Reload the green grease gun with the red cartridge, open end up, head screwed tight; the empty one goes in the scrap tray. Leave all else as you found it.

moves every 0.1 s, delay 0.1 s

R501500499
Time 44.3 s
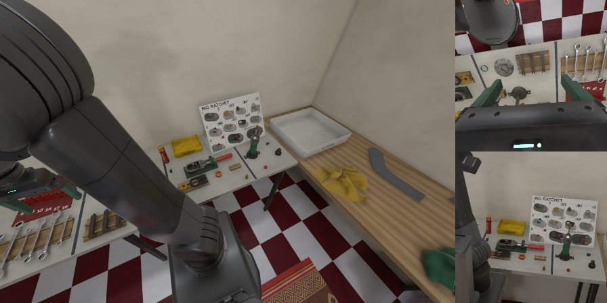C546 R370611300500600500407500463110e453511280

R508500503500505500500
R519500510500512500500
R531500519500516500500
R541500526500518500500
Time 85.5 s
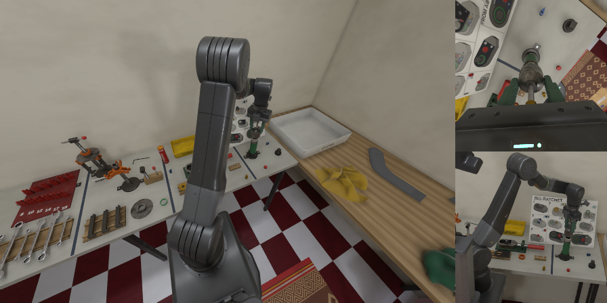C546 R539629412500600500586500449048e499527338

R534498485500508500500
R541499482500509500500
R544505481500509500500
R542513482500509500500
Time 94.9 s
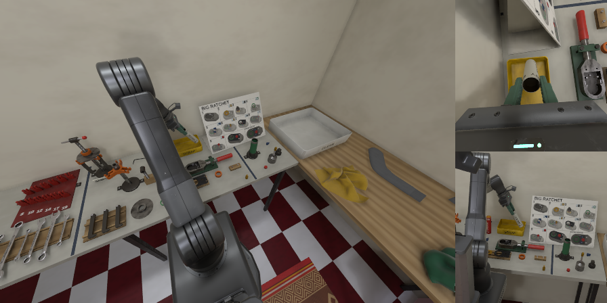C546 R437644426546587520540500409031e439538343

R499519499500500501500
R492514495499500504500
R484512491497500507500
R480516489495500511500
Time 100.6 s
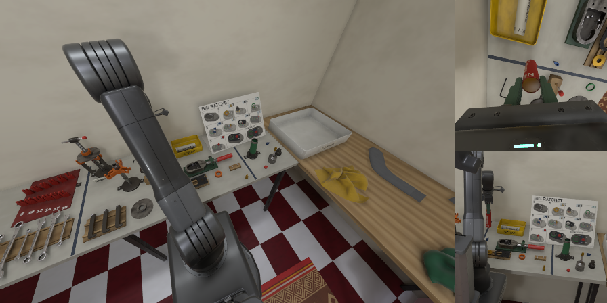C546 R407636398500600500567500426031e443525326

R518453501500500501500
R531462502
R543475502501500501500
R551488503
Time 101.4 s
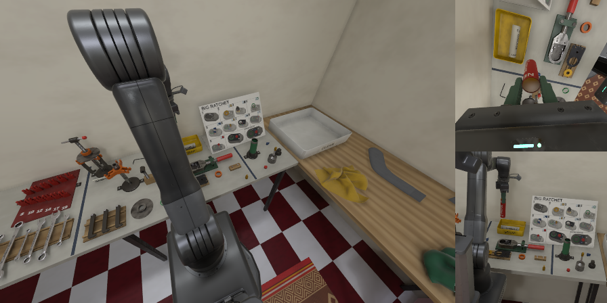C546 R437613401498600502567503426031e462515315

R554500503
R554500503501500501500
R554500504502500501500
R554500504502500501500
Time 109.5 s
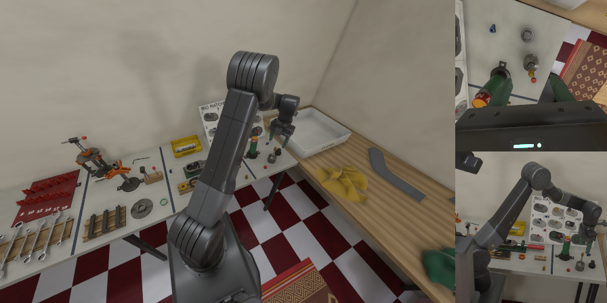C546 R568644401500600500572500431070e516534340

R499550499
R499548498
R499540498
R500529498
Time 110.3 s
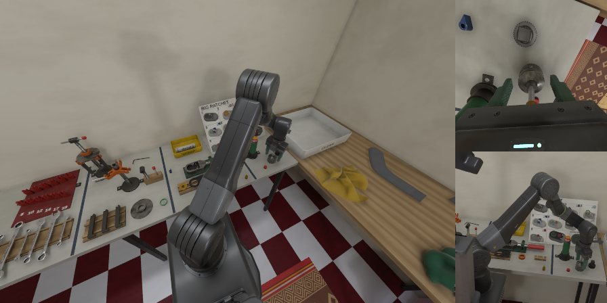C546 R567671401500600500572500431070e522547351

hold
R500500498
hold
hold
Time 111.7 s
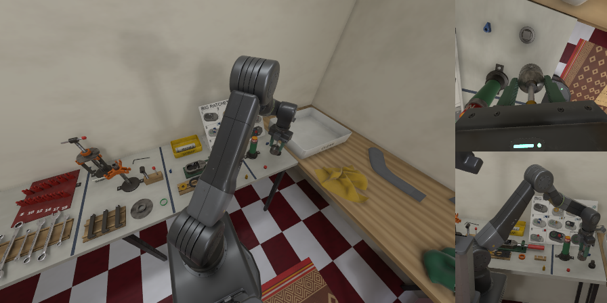C546 R567648401500600500572500431048e517536342

R498472499
R491472502500498500500
R480468507501496501500
R465475512501494502500
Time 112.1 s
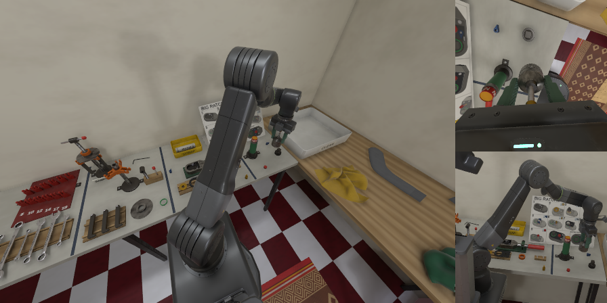C546 R566634402500600500572500431048e513531337

R454486516502491502500
R451496518502491503500
R455500517503492503500
R468508511503494503500
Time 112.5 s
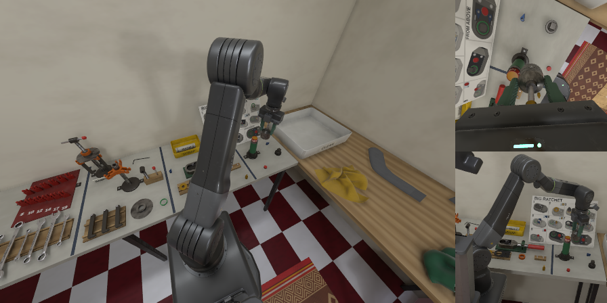C546 R549627409497600502580504440048e504527336

R482513505502496503500
R493510501501498502500
hold
hold
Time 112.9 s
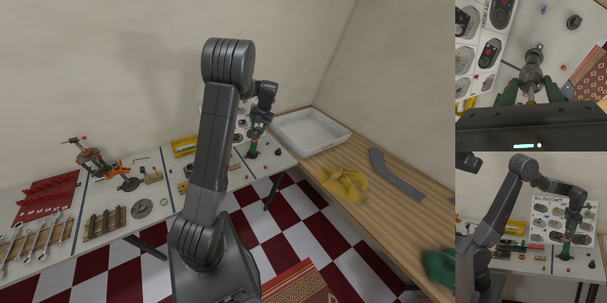C546 R539631412493600504583508445048e501527337

hold
R500506499
R501512499
R501515498
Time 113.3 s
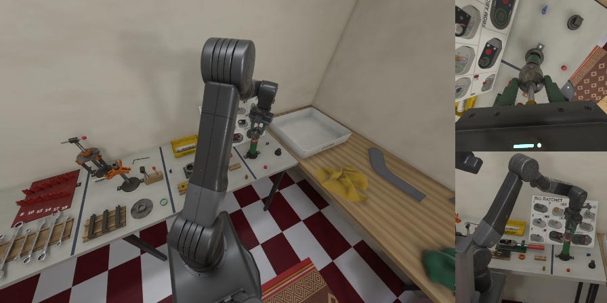C546 R539632412493600505583508445048e502527338

R500513498
R500509498
R500506499
R499503499
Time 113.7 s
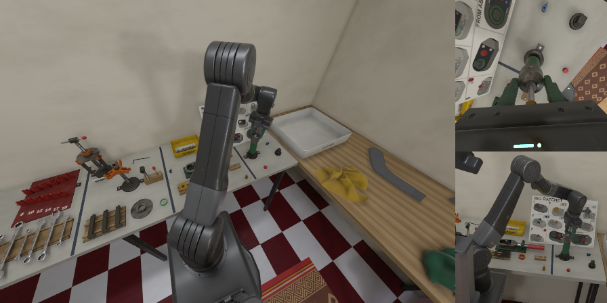C546 R540637412493600504583508445048e503529340

R498502499
R497501499499500498500
R498502500498500496500
R498503500497500495500
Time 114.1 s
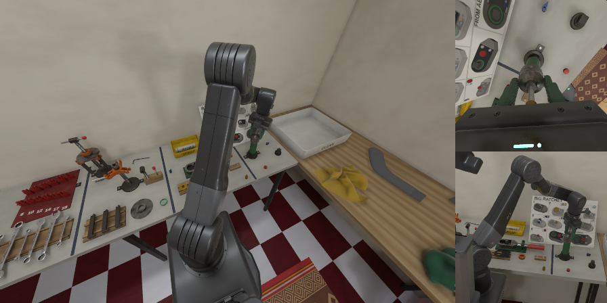C546 R539639412494600504583507445048e502530341

R499504499497500496500
hold
R500502499499500498500
hold
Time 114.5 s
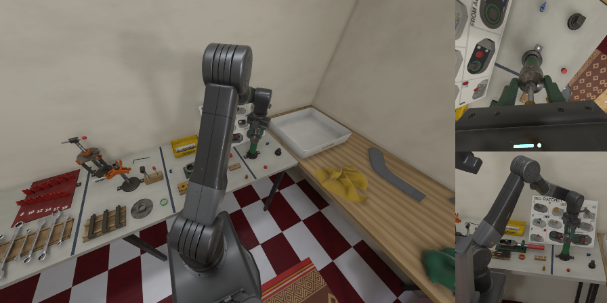C546 R539640413499600501584502445048e501530342

hold
R500502498499523499500
R500502498499546499500
R500502498499556499500
R500502498499556499500
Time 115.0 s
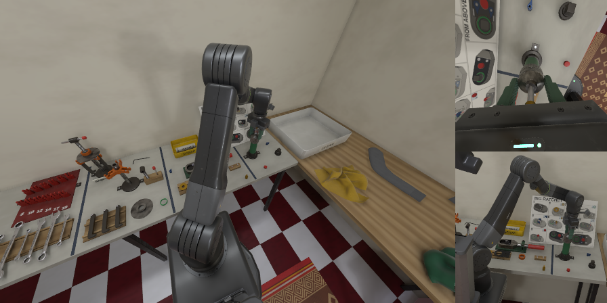C546 R539640413499600501562502421048e501530342

R499502498499556500500
R499502498498557500500
R499502498498557500500
R499501498499556501500
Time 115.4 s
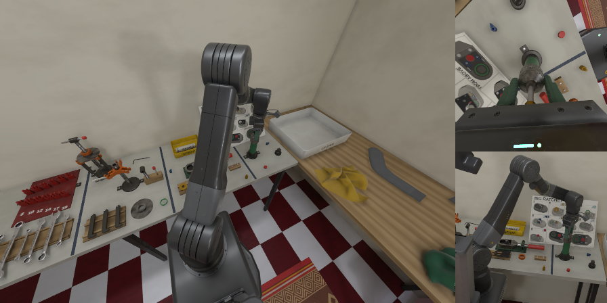C546 R539640413500600502494502400048e501530342

R499501498499556501500
R499501499499557501500
R499501499499556501500
R499501499500556502500
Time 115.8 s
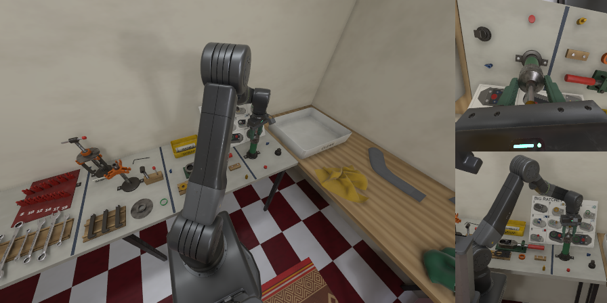C546 R539640413501600501416501445048e500530342

R500501499500556502500
R500501499501556502500
R500501499501556502500
R500500499501556502500
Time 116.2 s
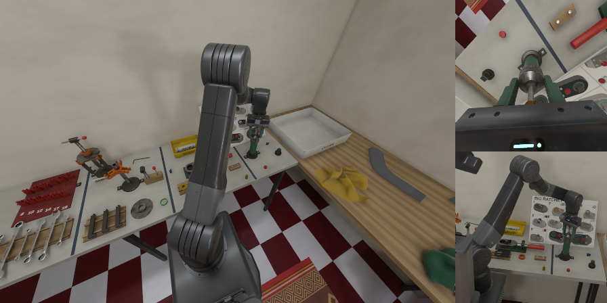C546 R539640413501600500403501525048e500530343

R500500499501556501500
R500500499502556501500
R500500499502556501500
R500500499502556501500
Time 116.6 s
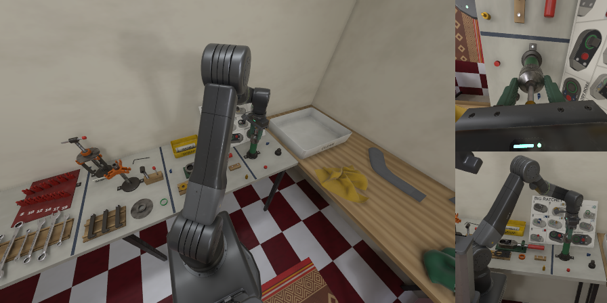C546 R539640413501600499452501588048e500531343

R500500499502556500500
R500500498502556500500
R500500498502556500500
R500499498502556499500
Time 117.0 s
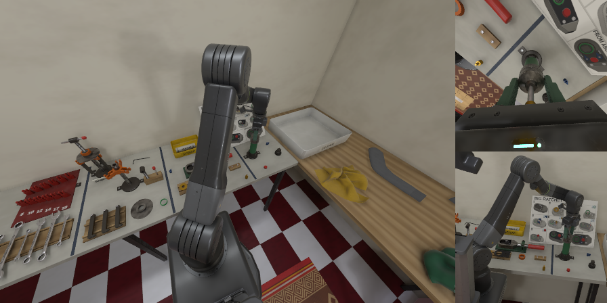C546 R539640413500600499532501595048e501531343

R500499498501556499500
R500499498501556499500
R500499498501556499500
R500500498501552499510
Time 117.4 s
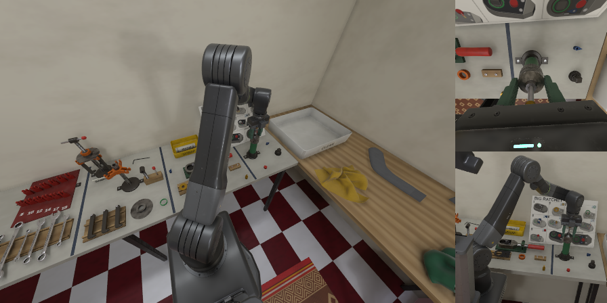C546 R539640413499600499592501540048e501531342

R500500498500533499508
R500500498500513499500
hold
hold
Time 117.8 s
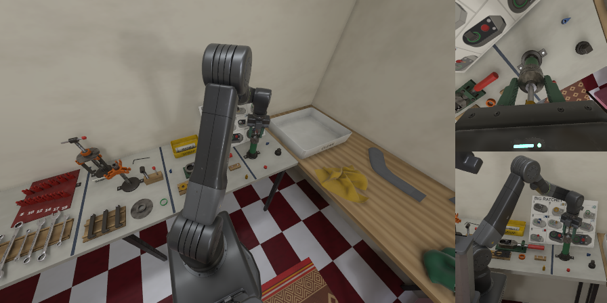C546 R539640413499600500600501491048e501530342

hold
R500500498500496499500
R500499498500477499500
R499499499500456500500
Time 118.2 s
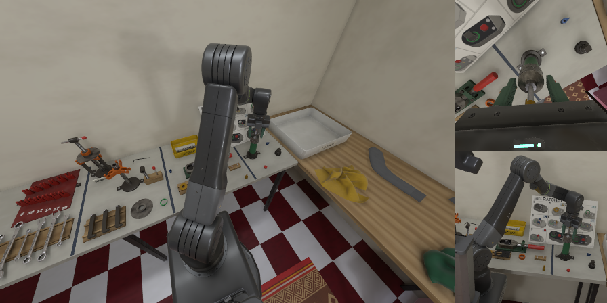C546 R539640413499600500600501491056e501530342

R499500499500446500500
R499501498500445500500
R500500498501445500500
R500500499501445500500
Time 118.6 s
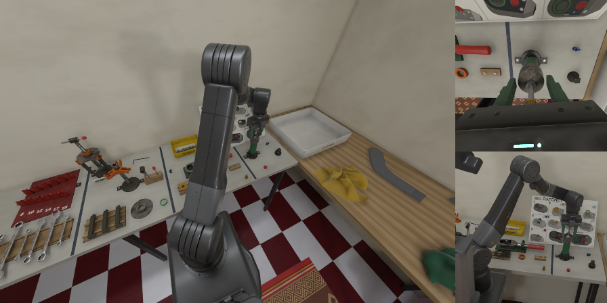C546 R539640413500600500580500560056e501530342

R500500499500445500500
R499500499500445500500
R499500498500445500500
R500500498500445500500
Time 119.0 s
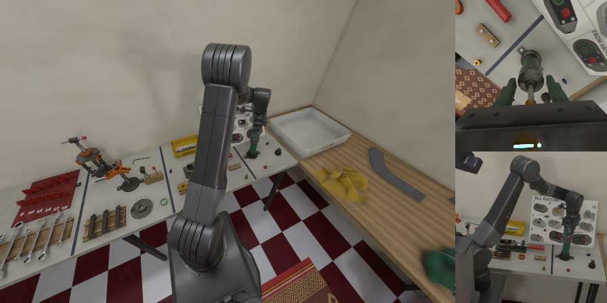C546 R539640413500600500511500599056e501530342

R500500498500444500500
R500500499500444500500
R499500498500445500500
R499501498500445500500
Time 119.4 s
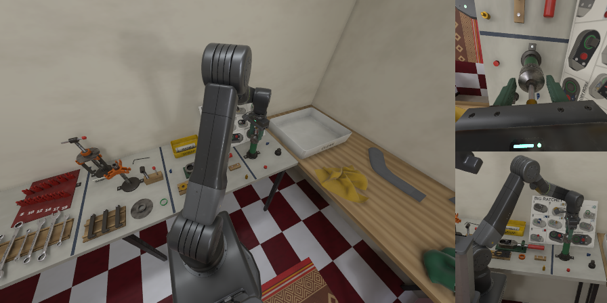C546 R539640413500600500435500576056e501530342

R499500498501445500500
R500500499501445500500
R500500499500445499500
R500501499500444499500
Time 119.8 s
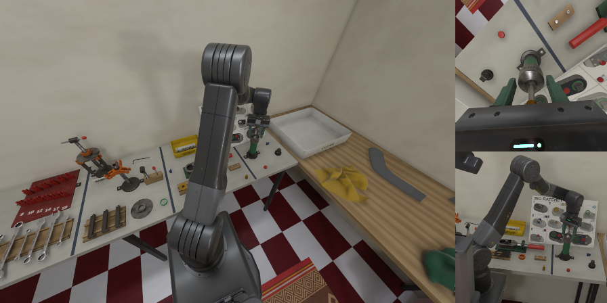C546 R539640413499600500400499505056e501530342

R499500498500444500500
R499500498500445500500
R500500499501445500500
R500500499501445500500
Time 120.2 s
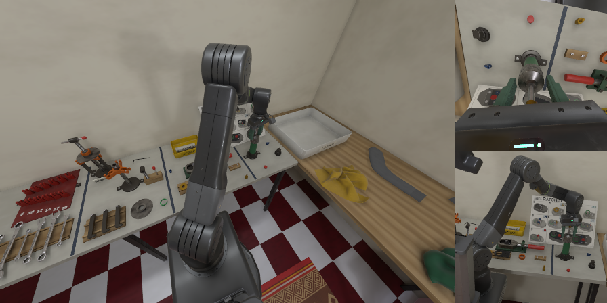C546 R539640413500600500422500437056e501530342

R500500498500445500500
R499500498500445499500
R499501499500445499500
R499500499500448500500
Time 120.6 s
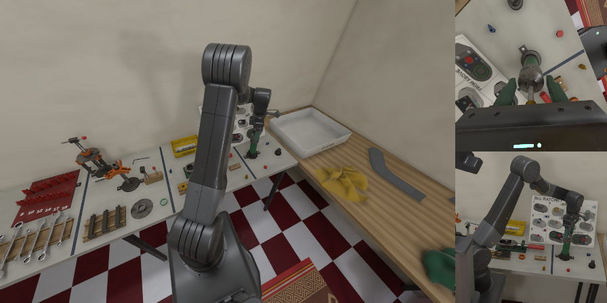C546 R539640413500600500492500400056e501530342

R500500498500467500500
R500500498501488500500
hold
R499501499500500500481
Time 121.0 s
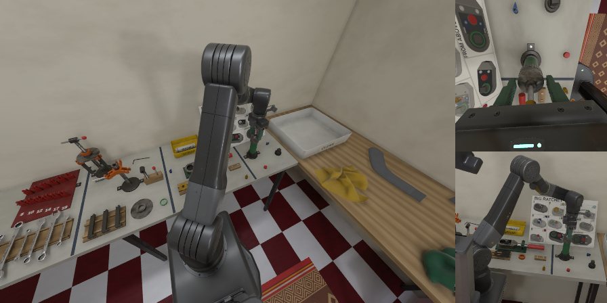C546 R539640413500600500550500413056e501530342

hold
hold
hold
hold
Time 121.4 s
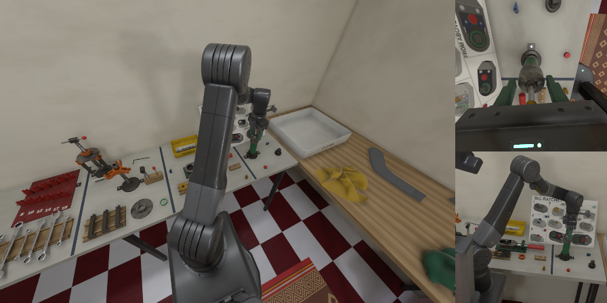C546 R539640413500600500550500413049e501530342

hold
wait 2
R500500498500523500500
R500500498500546500500
R500500498500555500500
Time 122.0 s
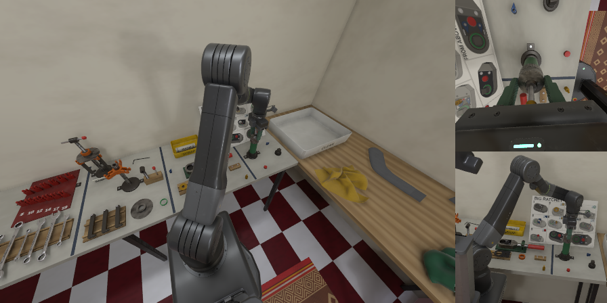C546 R539640413500600500547500412048e501530342

R500500498500555500500
R500500498500555500500
R500500498500555500500
R500500498500555500500
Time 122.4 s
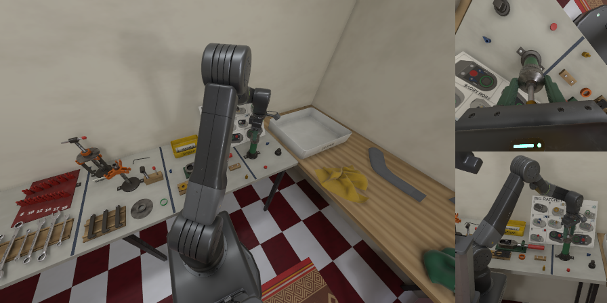C546 R539640413500600500459500409048e501530342

R500500498500555500500
R500500498500556500500
R500500498500556500500
R500500498500555500500
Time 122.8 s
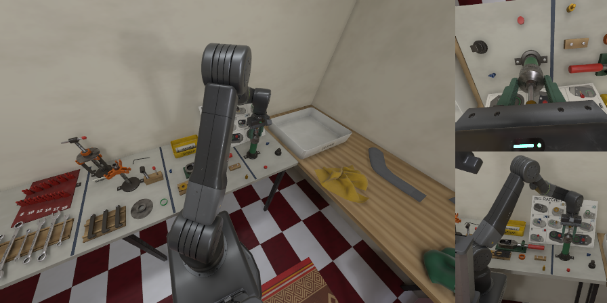C546 R539640413500600500409500457048e501530342

R500500498500555500500
R500500498500555500500
R500500498500555500500
R500500498500556500500
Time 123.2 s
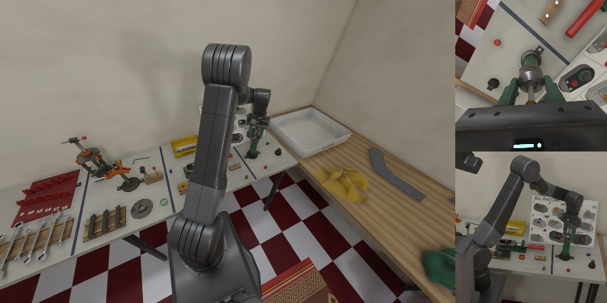C546 R539640413500600500407500537048e501530342

R500500498500556500500
R500500498500555500500
R500500498500555500500
R500500498500555500500
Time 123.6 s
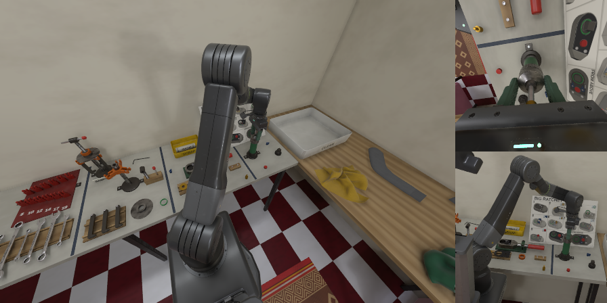C546 R539640413500600500474500596048e501530342

R500500498500556500500
R500500498500556500500
R500500498500555500500
R500500498500555500500
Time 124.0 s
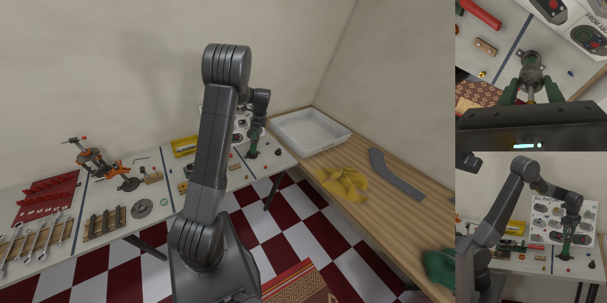C546 R539640413500600500553500585048e501530342

R500500498500555500500
R500500498500555500500
R500500498500552500510
R500500498500533500508
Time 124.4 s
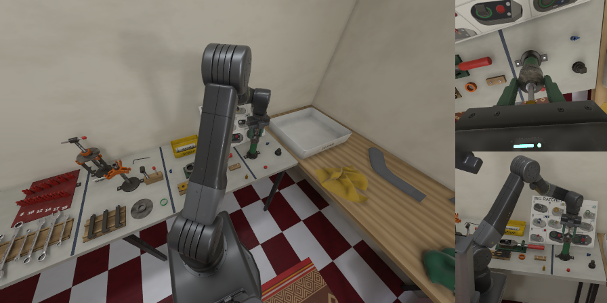C546 R539641413500600500598500520048e501530342

R500500498500512500500
hold
R499500499500496500500
R499500499500477500500
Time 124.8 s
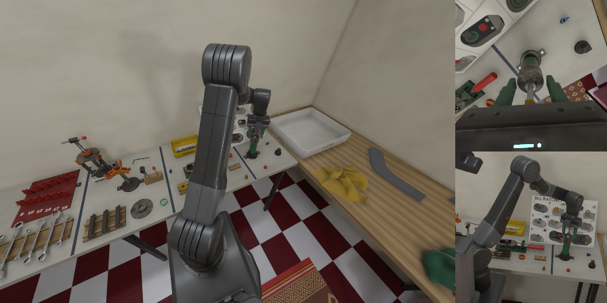C546 R539640413500600500600500490056e501530342

R499499499500457500500
R499499499500447500500
R500500498501445500500
R500500498501444500500
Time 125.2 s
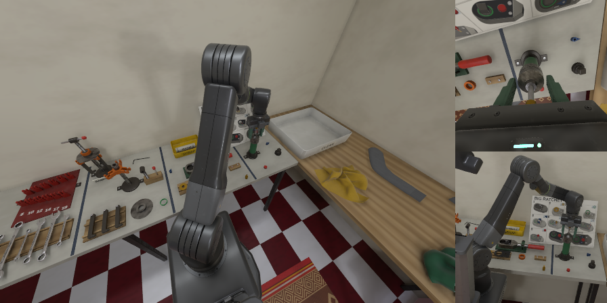C546 R539640413500600500591500542056e501530343

R500500498500444500500
R499500499500445500500
R499501499500445500500
R499500499500445500500
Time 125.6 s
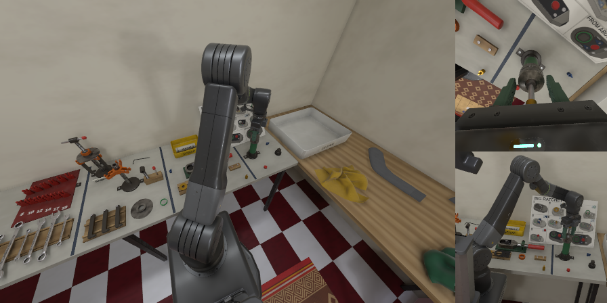C546 R539640413500600500540500591056e501530342

R500500498500445500500
R500500498500445500500
R500500498500445500500
R499500499500444500500
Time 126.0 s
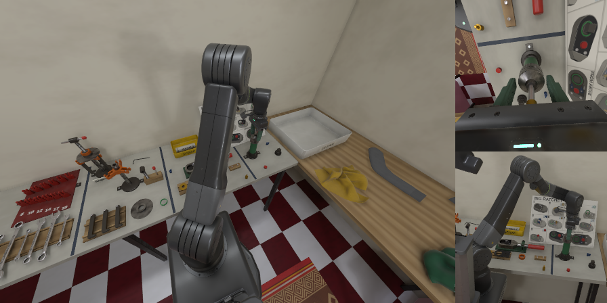C546 R539640413500600500461500592056e501530342

R499500499501444500500
R499500498501445500500
R500500498500445499500
R500500499500445499500
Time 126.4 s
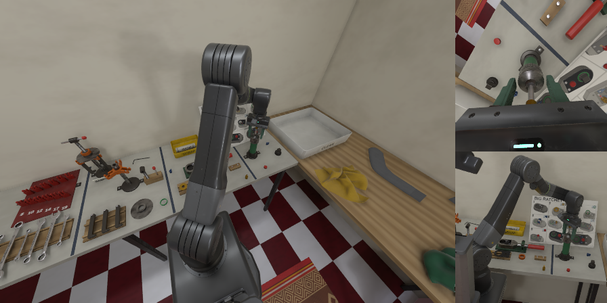C546 R539640413499600500406499534056e501530342

R500501499500445500500
R500500498500445500500
R499500498500445500500
R499500499500444500500
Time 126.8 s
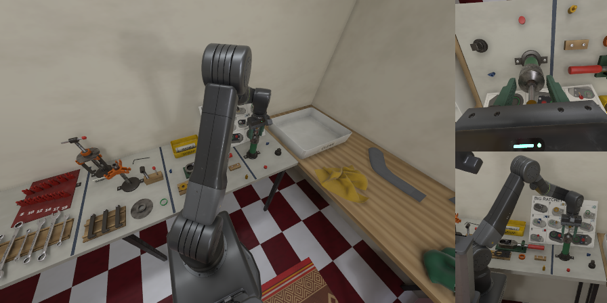C546 R539640413500600500416500446056e501530342

R499501499501444500500
R500501498501445500500
R500500498500449500500
R500500499500467499500
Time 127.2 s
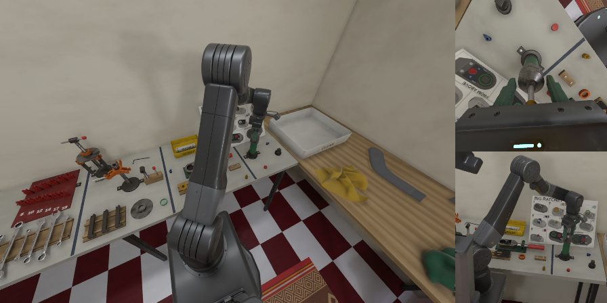C546 R539640413500600500482500402056e501530342

hold
R499500498
R499500498500500500480
hold
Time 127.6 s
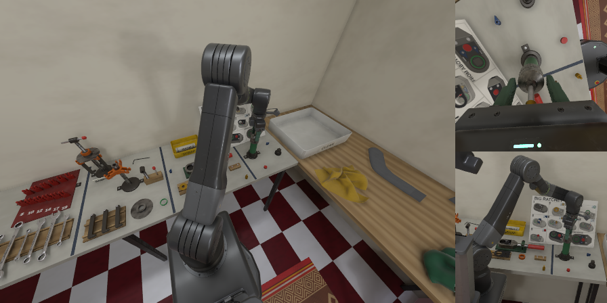C546 R539640413500600500511500401056e501530342

hold
hold
hold
hold
hold
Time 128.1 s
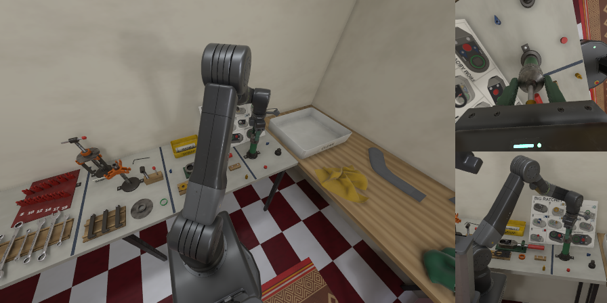C546 R539640413500600500511500401048e501530342

hold
R500500499500523500500
R500500499500546500500
R500500498500555500500
R500500498501555500500
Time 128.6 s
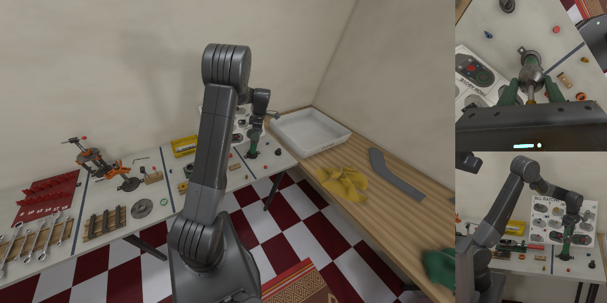C546 R539640413500600500469500405048e501530343

R500500498501555500500
R500500498500555500500
R500500498500555500500
R500500498500555500500
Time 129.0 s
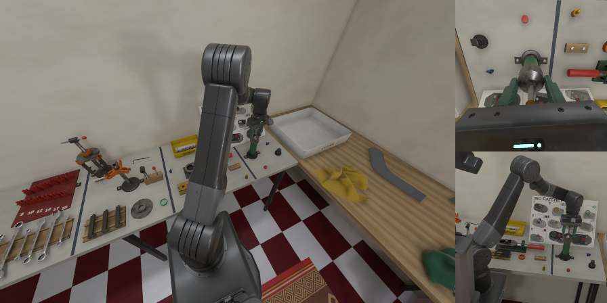C546 R539640413500600500409500458048e501530342

R500500498500556500500
R500500498500556500500
R500500498500555500500
R500500498500555500500
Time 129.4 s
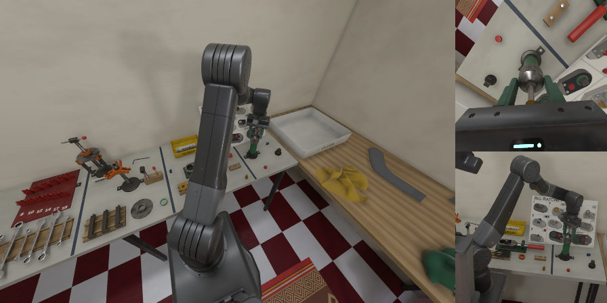C546 R539641413500600500407500538048e501530342

R500500498500555500500
R500500498500555500500
R500500498500556500500
R500500498500556500500
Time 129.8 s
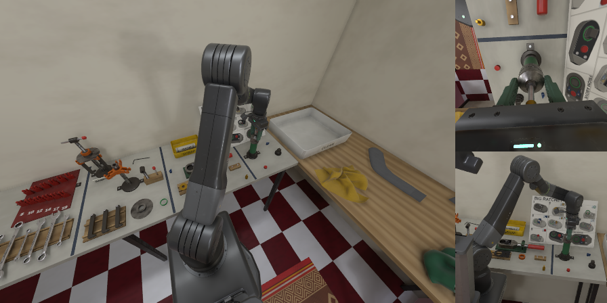C546 R539641413500600500454500589048e501530342

R500500498500555500500
R500500498500555500500
R500500498500555500500
R500500498500555500500
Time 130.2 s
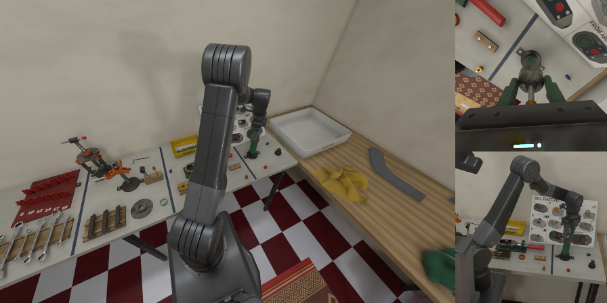C546 R539641413500600500544500590048e501530342

R500500498500556500500
R500500498500556500500
R500500499500555500500
R500500499500551500510
